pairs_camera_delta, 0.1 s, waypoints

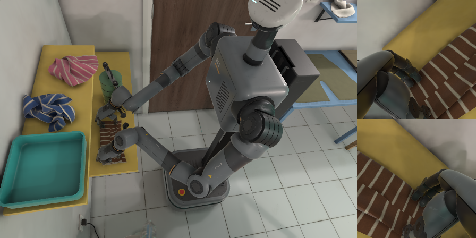R -367 23 1150, -3 54 84, -98 14 -12, 46, tips 17 15 124, 26 78 124, 6 77 124, -13 40 67. L -323 184 1047, -2 54 84, 98 -14 11, 47, tips 17 -15 124, 26 -78 125, 6 -78 124, -13 -41 66. Base. Camera 1026, 14 -56 -82

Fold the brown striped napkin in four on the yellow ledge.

R: position x=+1 y=+1 z=+2 rotation rx=-0.1 ry=-0.2 rz=+0.0 grip=+1 thumb thumb_x=+0 thumb_y=+0 thumb_z=+0 index index_x=+0 index_y=+1 index_z=+0 middle middle_x=+0 middle_y=+1 middle_z=+0 ring ring_x=+0 ring_y=+0 ring_z=+0 | L: position x=+0 y=+2 z=+1 rotation rx=-0.1 ry=-0.2 rz=+0.1 grip=+1 thumb thumb_x=+0 thumb_y=+0 thumb_z=+0 index index_x=+0 index_y=+0 index_z=+0 middle middle_x=+0 middle_y=-1 middle_z=+0 ring ring_x=+0 ring_y=+0 ring_z=+0 | base forward=+0 left=+0 turn_left=+0.0
